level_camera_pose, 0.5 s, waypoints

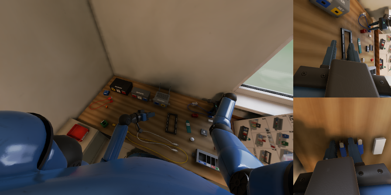R 575 774 395, 0 100 0, -26 0 -97, 29. L 36 664 328, 74 52 43, 67 -64 -37, 27. Base. Camera 789, 0 81 59, 100 0 0
R644693349500600500474500403029 L509666332574552543567436463027 B500500500

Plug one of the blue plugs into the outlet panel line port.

R644692349500600500474500403000 L509667333573553544568437462027
